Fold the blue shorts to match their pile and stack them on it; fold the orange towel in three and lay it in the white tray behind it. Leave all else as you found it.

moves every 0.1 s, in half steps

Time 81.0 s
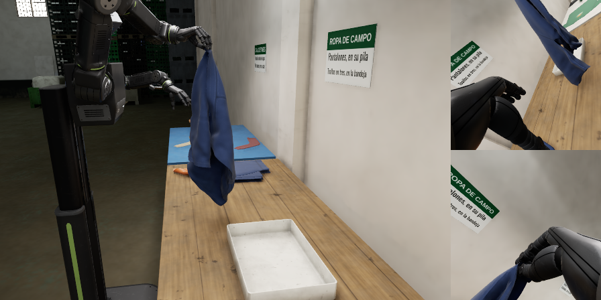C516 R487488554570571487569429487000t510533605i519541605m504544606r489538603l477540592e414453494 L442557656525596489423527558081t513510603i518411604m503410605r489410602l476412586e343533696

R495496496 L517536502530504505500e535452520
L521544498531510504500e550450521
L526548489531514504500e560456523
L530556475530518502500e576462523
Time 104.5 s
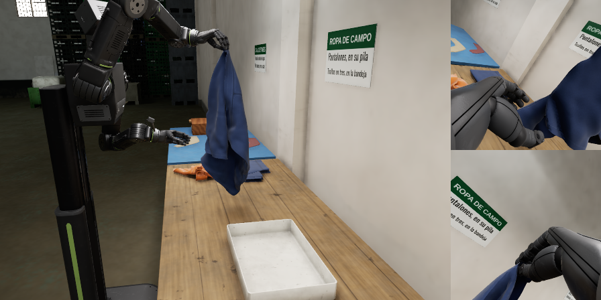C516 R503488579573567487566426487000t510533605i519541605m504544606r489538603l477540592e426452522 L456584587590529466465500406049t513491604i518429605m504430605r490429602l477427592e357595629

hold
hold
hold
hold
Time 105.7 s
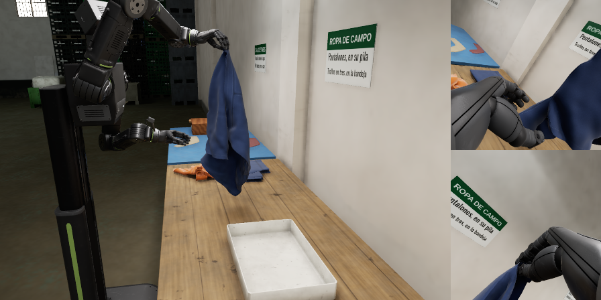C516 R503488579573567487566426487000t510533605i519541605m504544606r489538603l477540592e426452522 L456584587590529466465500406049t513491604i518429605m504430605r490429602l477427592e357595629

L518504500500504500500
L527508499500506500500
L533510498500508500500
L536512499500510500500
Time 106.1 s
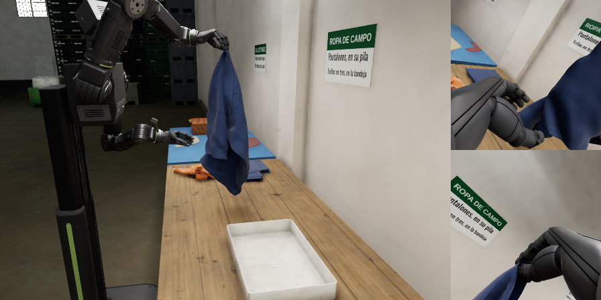C516 R503488579573567487566426487000t510533605i519541605m504544606r489538603l477540592e426452522 L460585587589529464462500407049t513491604i518429605m504430605r490429602l477427592e360596629

L538512500502510499500
L538512500500510500500
L536512499500508500500
L533510498500508500500e532500513
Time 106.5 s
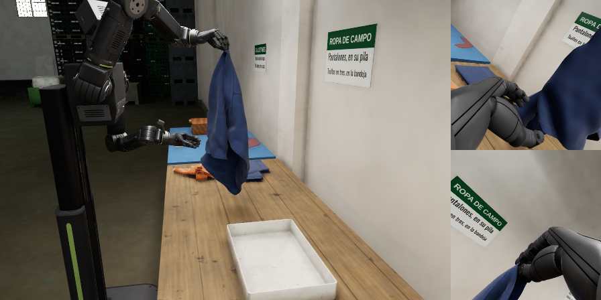C516 R503488579573567487566426487000t510533605i519541605m504544606r489538603l477540592e426452522 L467587586586529459457500410049t513491604i518429605m504430605r490429602l477427592e365596631

L527508499500506500500e530500514
L518504500e522500511
Le509500504
L500500500500502500500
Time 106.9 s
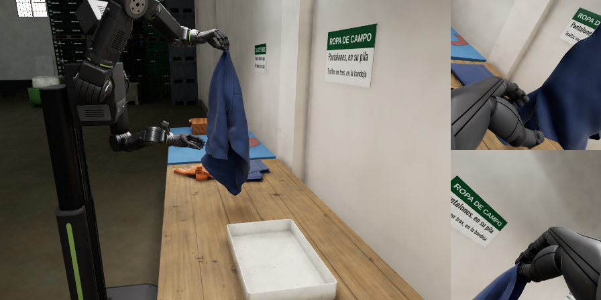C516 R503488579573567487566426487000t510533605i519541605m504544606r489538603l477540592e426452522 L471589586585529456454500411049t513491604i518429605m504430605r490429602l477427592e369596632

hold
hold
hold
hold
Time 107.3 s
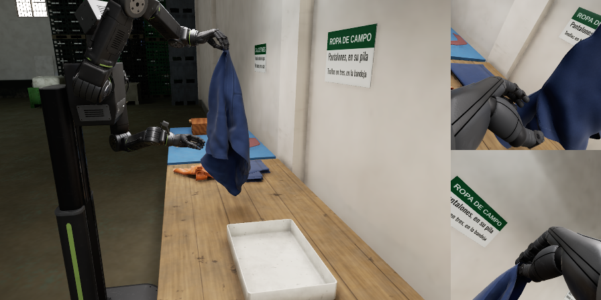C516 R503488579573567487566426487000t510533605i519541605m504544606r489538603l477540592e426452522 L471589586585529456454500411049t513491604i518429605m504430605r490429602l477427592e369596633

hold
hold
hold
hold
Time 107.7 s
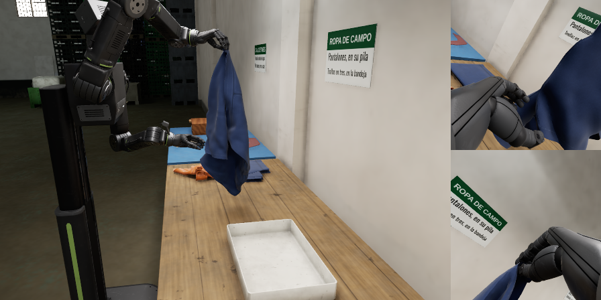C516 R503488579573567487566426487000t510533605i519541605m504544606r489538603l477540592e426452522 L471589586585529456454500411049t513491604i518429605m504430605r490429602l477427592e369596633

hold
hold
hold
hold
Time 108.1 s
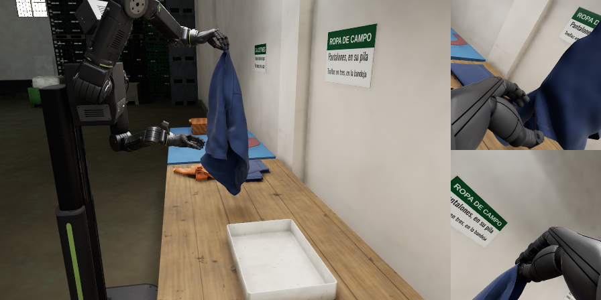C516 R503488579573567487566426487000t510533605i519541605m504544606r489538603l477540592e426452522 L471589586585529456454500411049t513491604i518429605m504430605r490429602l477427592e369596633

hold
hold
hold
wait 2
L503498494500496500500
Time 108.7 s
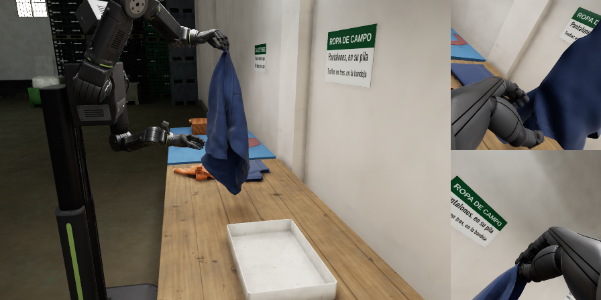C516 R503488579573567487566426487000t510533605i519541605m504544606r489538603l477540592e426452522 L471589586585529456454500411049t513491604i518429605m504430605r490429602l477427592e369596633

L510500485500492500500
L516500478500488500500
L520502474500486500500
L523502474500488500500
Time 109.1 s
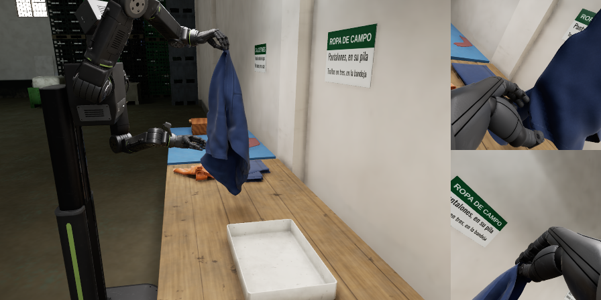C516 R503488579573567487566426487000t510533605i519541605m504544606r489538603l477540592e426452522 L475589583588529462460500408049t513491604i518429605m504430605r490429602l477427592e372596626

L526504477500490500500
L528504480
L529504482500496500500
L531506486e540496490
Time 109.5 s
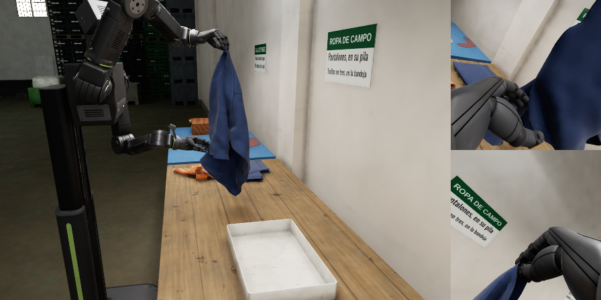C516 R503488579573567487566426487000t510533605i519541605m504544606r489538603l477540592e426452522 L480590579589529465464500407049t513491604i518429605m504430605r490429602l477427592e376596620

L530508488500498500500e543496495
L528508489500498500500e542496502
L524508494500498500500e537496501
L514504497e526496502
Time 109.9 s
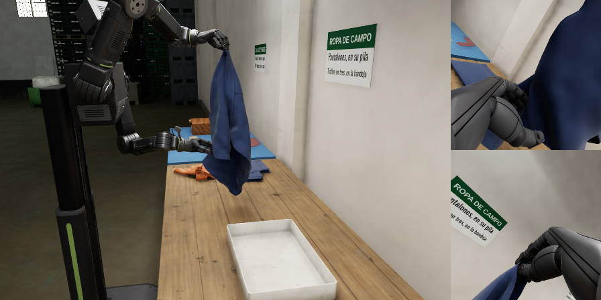C516 R503488579573567487566426487000t510533605i519541605m504544606r489538603l477540592e426452522 L485592578590529466465500406049t513491604i518429605m504430605r490429602l477427592e383595620

hold
hold
hold
hold
